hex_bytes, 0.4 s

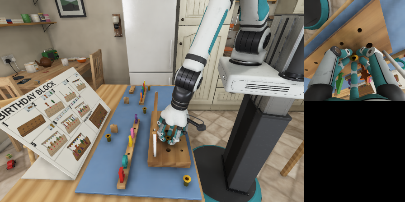R 57 414 419, -21 98 1, -98 -21 4, 28, tips 0 -23 147, 21 -6 147, 13 17 147, -13 17 147, -21 -7 147. Base. Camera 473, -1 51 86, 100 2 0

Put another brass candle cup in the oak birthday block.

81981775A8007FD80CCB080080080080080080080780D7FF7F780D7FF800800800800800800
